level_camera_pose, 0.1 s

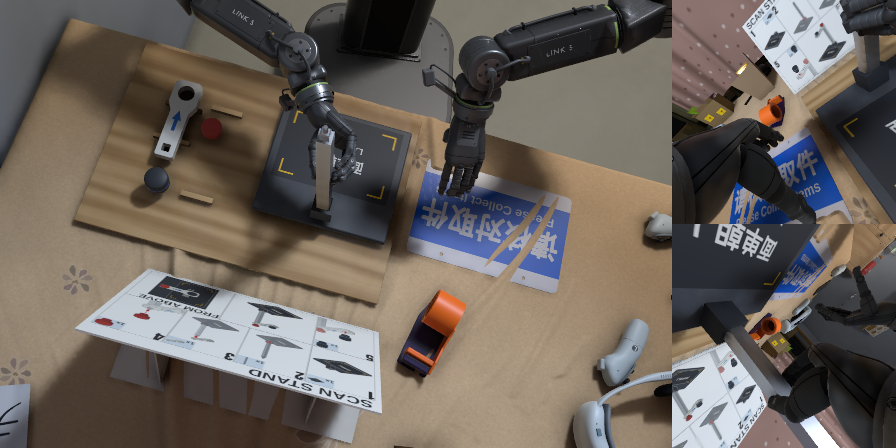R 73 995 397, -24 2 -97, 95 20 -23, 16, tips 14 25 104, 14 54 105, 3 52 105, -10 49 102, -23 48 91. L 287 1047 447, 0 100 0, 8 0 100, 81, tips 13 10 103, 18 -89 104, 3 -90 105, -11 -90 102, -24 -88 86. Base. Camera 1164, 9 95 30, 100 -9 0
R518749349476502403595520477016t500500500i500500500m500500500r500500500l500500500 L572762362500600500508500600081t500500500i500500500m500500500r500500500l500500500 B500500500

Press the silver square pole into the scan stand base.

R519750348476504403595520477001t497532485i503477490m501491496r500499500
